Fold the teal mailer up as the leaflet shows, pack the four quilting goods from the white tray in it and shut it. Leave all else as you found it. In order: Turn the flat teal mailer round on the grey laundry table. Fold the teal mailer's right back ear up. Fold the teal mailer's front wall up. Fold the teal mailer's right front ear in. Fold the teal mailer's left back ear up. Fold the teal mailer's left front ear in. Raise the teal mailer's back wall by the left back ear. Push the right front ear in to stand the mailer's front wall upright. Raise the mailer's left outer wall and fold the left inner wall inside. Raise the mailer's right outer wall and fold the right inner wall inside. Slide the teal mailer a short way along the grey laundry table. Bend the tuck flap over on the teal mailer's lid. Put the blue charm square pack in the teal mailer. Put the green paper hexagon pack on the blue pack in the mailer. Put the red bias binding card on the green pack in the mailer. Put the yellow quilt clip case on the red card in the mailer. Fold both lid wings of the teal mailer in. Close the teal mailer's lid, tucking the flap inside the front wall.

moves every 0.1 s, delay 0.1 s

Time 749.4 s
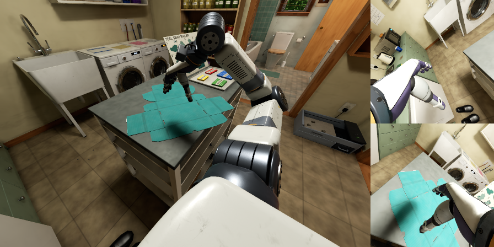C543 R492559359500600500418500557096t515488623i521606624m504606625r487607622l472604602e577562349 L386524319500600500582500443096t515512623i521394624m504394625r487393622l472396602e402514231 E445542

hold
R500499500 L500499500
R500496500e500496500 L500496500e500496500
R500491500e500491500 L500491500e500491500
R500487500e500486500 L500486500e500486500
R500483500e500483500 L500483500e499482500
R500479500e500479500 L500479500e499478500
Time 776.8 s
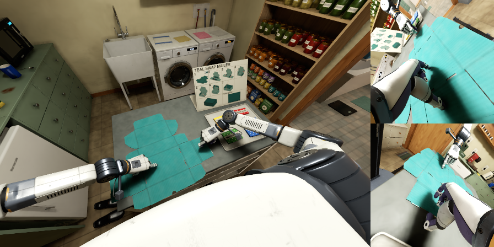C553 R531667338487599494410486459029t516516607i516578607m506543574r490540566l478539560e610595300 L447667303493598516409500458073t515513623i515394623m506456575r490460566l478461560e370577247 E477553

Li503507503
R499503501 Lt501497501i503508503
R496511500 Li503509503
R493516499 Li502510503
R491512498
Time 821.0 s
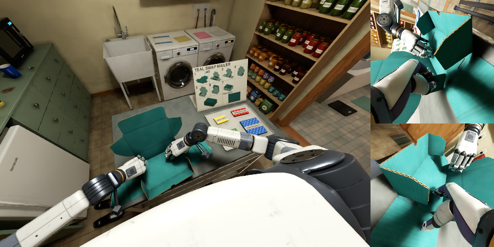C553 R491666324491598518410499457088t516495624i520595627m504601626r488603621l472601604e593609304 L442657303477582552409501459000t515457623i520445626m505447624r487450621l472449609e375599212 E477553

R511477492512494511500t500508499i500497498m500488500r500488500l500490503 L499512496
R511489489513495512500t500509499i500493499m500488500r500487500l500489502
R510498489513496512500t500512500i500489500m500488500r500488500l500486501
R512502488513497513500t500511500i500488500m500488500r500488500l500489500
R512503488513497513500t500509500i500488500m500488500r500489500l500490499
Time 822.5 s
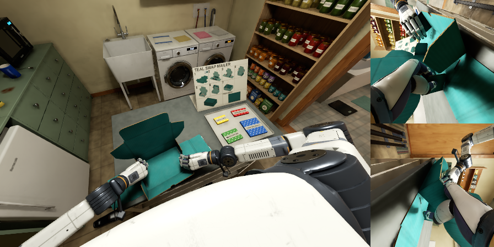C553 R501661315445563555423486438030t515525624i521569625m504570625r488571621l472573609e613587303 L443658302474577559409500459000t516457623i521445626m504447625r489450621l472449609e378602207 E477553

R491504518
R491505520
R491506520
R491507519
R494507514
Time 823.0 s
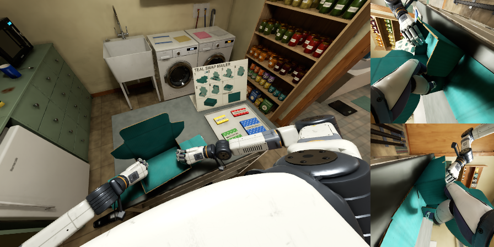C553 R497660322445564554423485438031t515524624i521570625m504570625r488571621l472573609e609586310 L443658302474576559409500459000t516457623i521445626m504447625r489450621l472449609e378602207 E477553

R497507508
hold
hold
R501505500t500501500i500499500r500499500l500499500
R498505499503500499500t500504500i500495500m500496500r500495500l500495500
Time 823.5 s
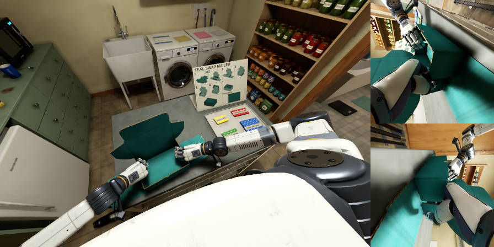C553 R495661325445564554422485439031t515524624i521570625m504570625r488571621l472573609e606586312 L443658302474576559409500459000t516457623i521445626m504447625r489450621l472449609e378602207 E477553

R496506498504500497500
R494506496505500495500t500504500i500495500m500496500r500495500l500495500
R496506496505500495500t500503500i500501500m500496500r500495500l500495500 Lt503469483i499525487r500503498
R497507497505500495500t500503500m500496500r500495500l500495500
R497506498505500495500t500503500m500496500r500495500l500494500
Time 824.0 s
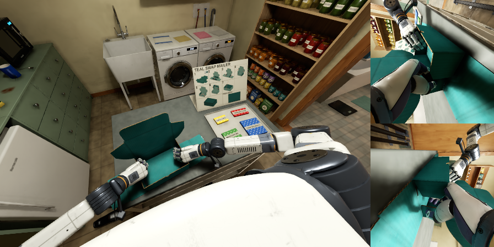C553 R492661324449565556422492438021t515528624i521565625m504565625r488565621l472567609e608595303 L443658302474576559409500459000t516457623i520445626m504447625r488450621l472449609e378602207 E477553

R495507498505500495500t500503500m499496500r500495500l500494500
R496506498505501496500t500504500m499496500r500495500l500494500
R498505499504501497500t500504500m500496500r500495500l500494500e497516482
R499503500t500498500m500495500r500495500l500494500
Rm500495500r500495500
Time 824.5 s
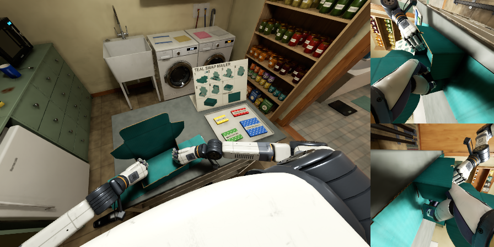C553 R491662323454566559422501438015t515533624i521567625m504559625r488557622l472557609e606603295 L443658302474577559409500459000t515457623i520444626m504447625r488450620l472449609e378602207 E477553

R500503501m500495500r500495500l501497500
Rt500499500m500495500
Rt500508498i500496499m500499499r500504500l500505500
Rt502523493i500488497m501496498r500504500l500505500
Rt504535485i499481494m501493496l500504500
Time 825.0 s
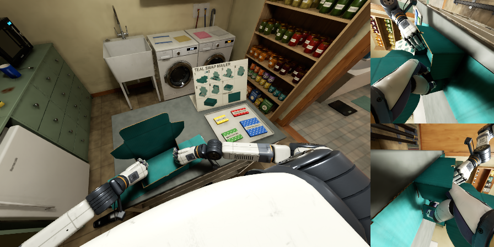C553 R491662323454566560422502438013t515531624i521567625m504552625r488551622l473554609e606604294 L443658302474577559409500459000t515457623i520444626m504447625r488450620l472449609e378602207 E477553

Rt504532484i499483494m501492496
Rt501513494i500495498m500494497l500499500
Rt499496501i501503501m500498499 Lt503470484i499526486m500508496r500502499
Rt499494501i501504501m499499499l500501500
Rl500501500
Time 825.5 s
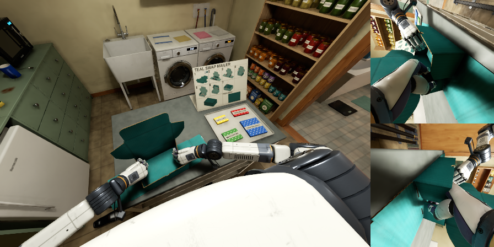C553 R491662323454566560422502438000t516543621i521559623m504554625r488555622l472557609e606604294 L443658302474577559409500459000t515457623i520445626m504447625r488450620l472449609e378602207 E477553

Ri500501500
Ri500497500
Ri500495500
R501502500
R502502499t500499501
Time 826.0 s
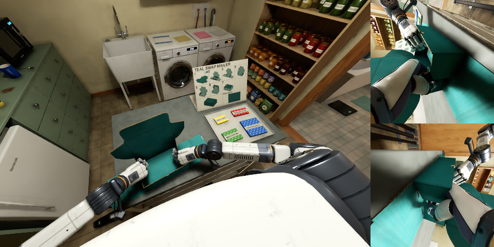C553 R491662323454566560422502438003t516539622i521560624m504553624r488555622l472558609e606604294 L443658302474577559409500459000t515457623i521445626m503447625r488449620l472449609e378602207 E477553

R502502498
R502502498
Rt500501500
hold
R500503501
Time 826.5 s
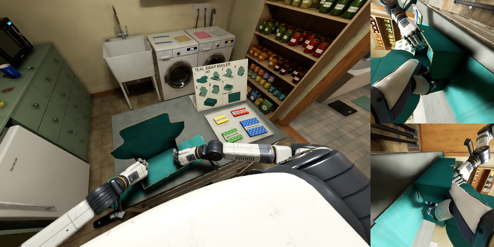C553 R491662322454566560422502438002t516537623i521557624m504553624r488555622l472558609e607603293 L443658302474577559409500459000t515457623i521445626m503447625r488449620l472449609e378602207 E477553

hold
Rt499500502i500499501m500498501r500496500l500495500
hold
Rt500501501i500498501
Rt500499500i500496500
Ri500495500
Ri500495500
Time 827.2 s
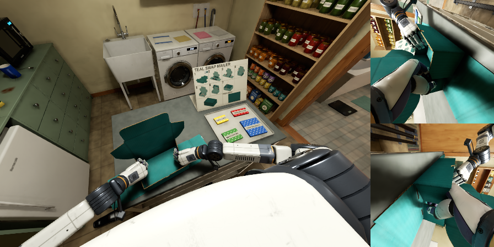C553 R491662322454566560422502438001t515537624i521556626m504552626r488551622l472553610e607603293 L443658302474577559409500459000t515457623i521445626m503447625r488449620l472449609e378602207 E477553

Rt501515495i499495497m501496498r500497500l500497500
Rt503530487i498489494m501493496
Rt505540478i498483490m501490494 Lt502470485
Rt505536480i499481490
Rt504533482i499479490m501488494r501494497
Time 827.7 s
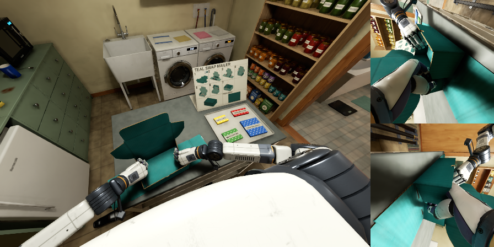C553 R491662322454566560422502438000t516541623i520555625m504551625r488549622l472550610e607604293 L443658302474577559409500459000t515457623i521445626m503447625r488449620l472449609e378602207 E477553

hold
Rm501488493
hold
R500503500 L497510501t501482493i499515494m501504498r500501500
R499504501500500500500 Lt500498500i500502500m500501500r500501500
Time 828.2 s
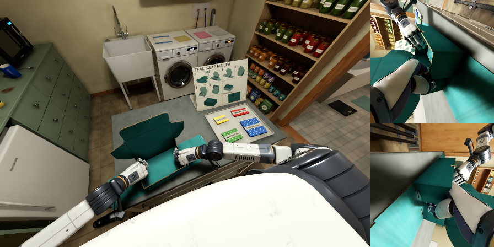C553 R491662322454566560422502438000t516541623i521554625m506551625r488548621l472550609e607604293 L443658302474577559409500459000t515457624i521445626m503447625r488449620l472449609e378602207 E477553

Lt500502500i500498500m500498500r500498500l500498500e503503499
R499504502 Lt500504500i500496500m500496500r500496500l500496500e510510492
Lt500509500i500490500m500491500r500490500l500486500e516516485
Lt500524499i500479499m500480500r500480501l500476500e521519481
Lt500525500i500480499r500476501l500477501e524520480
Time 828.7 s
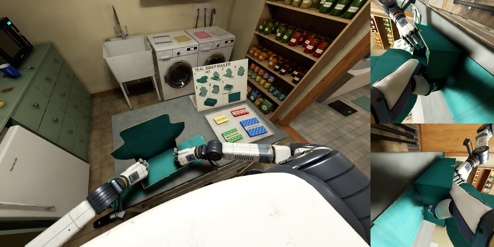C553 R491662322454566559422502438000t516541623i521554625m506551625r488547621l472550609e607604293 L443660302474577557409500458006t515462624i521440626m503443625r488445620l472444609e381605204 E477553

Lt500518500i500487499m501485500e527521480
Lm501491500r500490500l501491500e529521480
Le533521481
Le536521482
Le540521483
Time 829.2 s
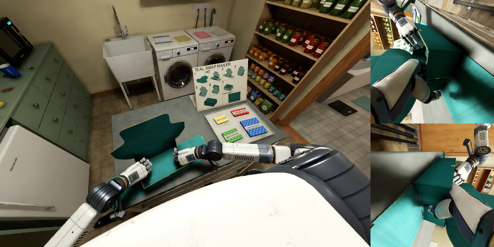C553 R491662322454566560422502438000t516541623i521554625m506551625r488547621l472550609e607604293 L442660302474578557409500459050t515486624i521421625m504421625r487421621l473419610e395615194 E477553

Le544520485
L501497498e541516486
Rt502532483i499480490m499487493r501496498 L504488492e526507486
R501505501 L507479486e512500485
R501507501 L508475483e505495485
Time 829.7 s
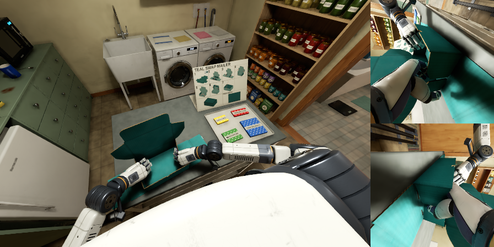C553 R491662322454566560422502438000t516541623i521554625m506551625r488547621l472550609e606604293 L443659300474578557409500459050t515486624i521421625m504420625r487420621l473418610e412623186 E477553

R501509501 L504478483498500497500e496492487
R501511502 L493484485496501491500
R501513502 L482489487493502486500
Rt504534481m498490495r500497498 L476491489492503483500
L475492490491503482500
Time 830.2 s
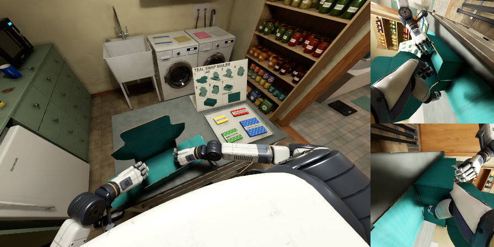C553 R490663322454566559422501438000t516541623i520554625m506551625r488547621l472550609e606604294 L442649292482583554409507460050t515486624i521421625m504420625r487420621l473418610e405617181 E477553

L476492490491502482500e464469498
L477491490491502482500e473473497
L477492490491502482500
L476492490492503482500
L477493490492503482500
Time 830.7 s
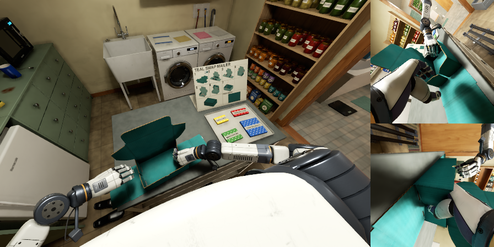C553 R490664322455567559422502438000t516542623i520556625m502550625r488547621l472550609e606605294 L431645285511591541413529461050t515486624i521421625m504420625r487420621l473418610e389602180 E477553

L478493490491502481500
L481495492491502482500
L479500492493502482500
L474511488497502484500
L469524485501501486500
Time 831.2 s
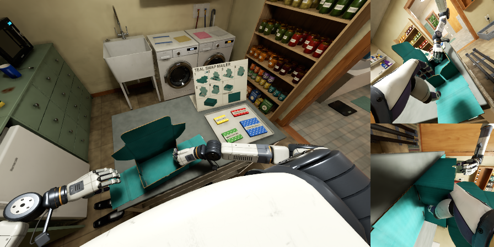C553 R490664322455567559421502438000t516542623i520556625m502550625r488547621l472550609e606605294 L422642279541587528423549459050t515486624i521421625m504420625r487420621l473418610e387600180 E477553

L470537485504501488500
L476547488504501491500
L488554495e513523518
L498549500500500499500e510519518
L502529502
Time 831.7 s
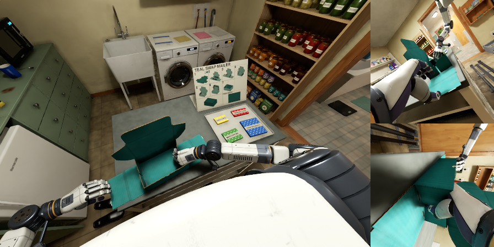C553 R491664322455567559421502438000t516542623i520556625m502550625r488547621l472550609e606605294 L410660272557576531433565463050t515486624i521421625m504420625r487420621l473418610e394610184 E477553

L502511502
hold
hold
hold
hold
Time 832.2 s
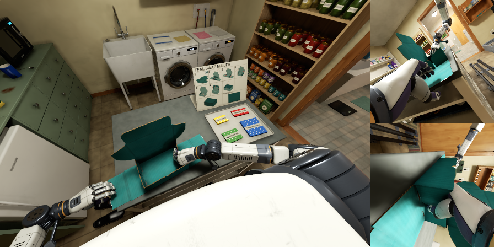C553 R490664322455567559421502438000t516542623i520556625m502550625r488547621l472550609e606605294 L410667273557576531433565463050t515486624i521421625m504420625r487420621l473418610e395613187 E477553

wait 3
L509499506
L517499511
L523500514
L521500513
L514500509
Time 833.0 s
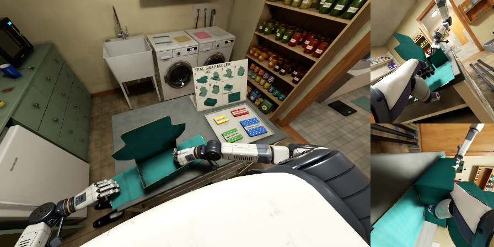C553 R490664322455567559421502438000t516542623i520556625m502550625r488547621l472550609e606605294 L416667276557577531433564463050t515486624i521421625m504420625r487420621l473418610e397614187 E477553

L506497505
L504482504
L506465505t500497500e491487489
L511456507501500499500t500495500e489485488
L515456509501500498500t500495500
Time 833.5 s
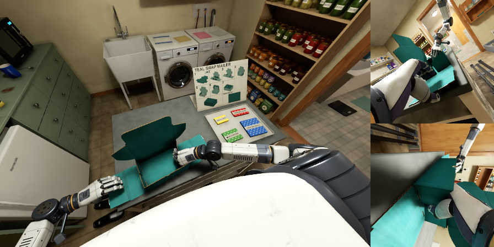C553 R491664322455567559422502438000t516542623i520556625m502550625r488547621l472550609e606605294 L420660278556577531433564463053t515489624i521421625m504420625r487420621l473418610e397613185 E477553

L519459513502500496500
L523462515503500493500
L527466517505500491500
L530471518506500489500t501497500
L533476520507500487500
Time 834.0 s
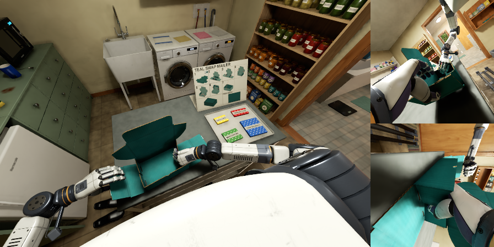C553 R491664322455567559422501438000t516543623i520556625m502550625r488547620l472550609e606605294 L430640284562570534438571466050t515486624i521421625m504420625r487420621l473418610e395611184 E477553

L536482522508500486500e522522515
L539492524507500488500e524523517
L540502524505500491500e526523520
L539514523503500494500e526522520
L532519520t500499500
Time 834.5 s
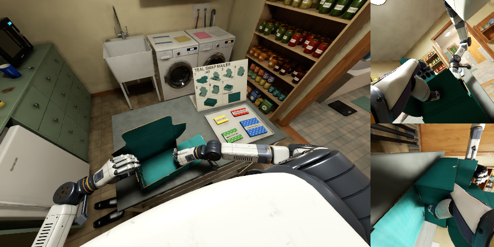C553 R491664322455567559421502438000t516543623i520556625m502550625r488547620l472550609e606605294 L448632294575553541454585475049t515484624i521421625m504420625r487420621l473418610e406622191 E477553

L510506507t500499500
L483488492
L464483481t500503500
L458489478t499503500
L457500478499500501500t499502500e484483481
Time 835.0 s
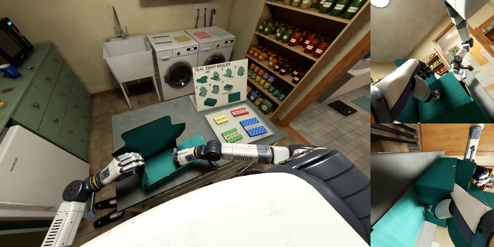C553 R490664322455567559421502438000t516543623i520556625m502550625r488547621l472550609e606605293 L449631294576550542456586476048t516483624i521421625m504420625r487420621l473418610e407622192 E477553

L457509478498500502500e484483484
L458515478e487486488
L459518479499500501500e490489491
L460521480
L463525481
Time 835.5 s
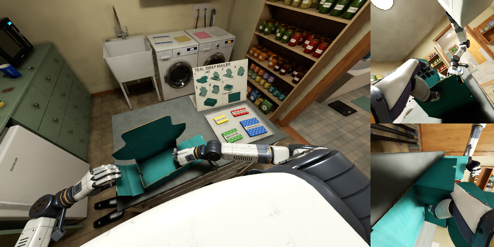C553 R491664322455567559421502438000t516543623i520556625m502550625r488547621l472550609e606605294 L428635282574552542455585474050t515485624i521421625m504420625r487420621l473418610e401615184 E477553

L477534489
L492540497
L501530502
hold
L501503502
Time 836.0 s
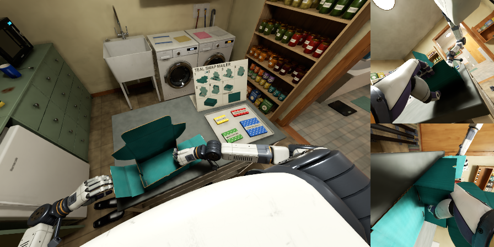C553 R491664322455567559421502438000t516543623i520556625m502550625r488547621l472550609e606605294 L418651277575552542455585474050t515485624i521421625m504420625r487420621l473418610e402618187 E477553

hold
hold
L513500511e501502503
L526501520
L534499525500501499500
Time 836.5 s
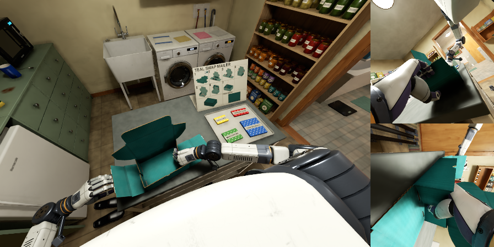C553 R491664322455567559421502438000t516543623i520556625m502550625r488547621l472550609e606605294 L421651279574552541454585474050t515485624i521421625m504420625r487420621l473418610e402618188 E477553

L534497524501500497500
L534494524502500496500
L533491525502500496500
L532487525500500500500e507507510
L529485524498500504500e500502506
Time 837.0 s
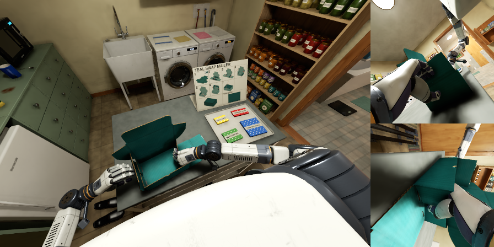C553 R491664322455567559421502438000t516543623i520556625m502550625r488547621l472550609e606605294 L438648291577548542458588477049t515485624i521421625m504420625r487420621l473418610e409624194 E477553

L521489517494499510500
L512495510492499515500
L507499506490500518500m500499501
L506501505490500519500
L506503505490500518500
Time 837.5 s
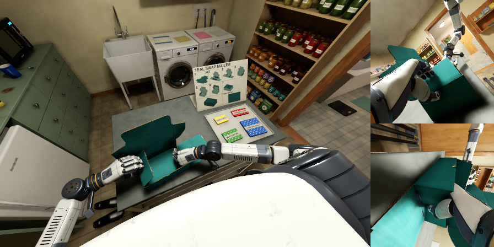C553 R491664322455567559421502438000t516543623i520556625m502550625r488547621l472550609e606605294 L446645296564568535440573467050t515485624i521421625m504421625r487420621l473418610e404622195 E477553

L506506505490500518500
L506508505490500518500
L505509505490500517500
L503506504493499511500
Lm500502500
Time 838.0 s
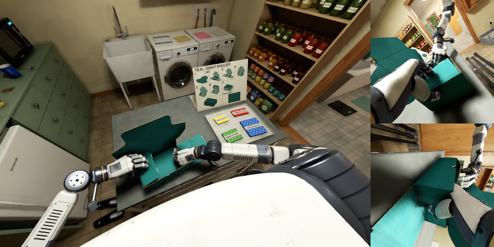C553 R490664322455567559421502438000t516543623i520556625m502551625r488548621l472550609e606605294 L447648297541589522422546457050t515485624i521421625m504419625r487420621l473418610e393616199 E477553

hold
hold
L501505501503500507500t500496500i500505500m500505500r500504500l500503500
L501509501505500513500
L501511502507499517500t500496500r500504500
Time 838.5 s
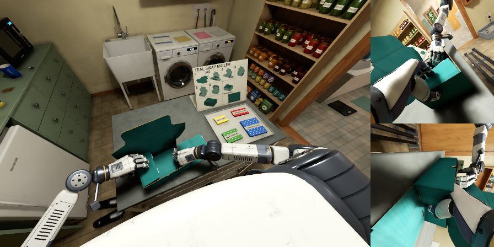C553 R490664322455567559421502438000t516543623i520556625m502551625r488548621l472550609e606605293 L447649297534591524420541457048t515484624i521422625m504420626r487422621l473420610e392615200 E477553

L501511502507499517500t500496500i500502500m500501500l500502500
L501511503507498518500t501491499i500506500m500502499r500504500l500505500
L501511504507497517500t501494499i500504500m500501499
L502511505508496517500t500495499i500505499m500502499r500504500l500505500
L502511505508496517500t500496499i500505499m500502500r500503500
